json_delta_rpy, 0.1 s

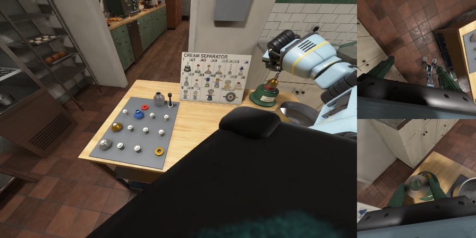R 300 -889 1075, 1 -71 -70, -100 -3 1, 59. L 473 410 1160, 0 0 -100, 0 -100 0, 110. Base. Head -40 48. Camera 138 -51 1378, 51 -43 -74, -64 -77 0

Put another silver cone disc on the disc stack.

{"right": {"position": {"x": -3.2, "y": -5.3, "z": -1.1}, "grip": 0.49}}
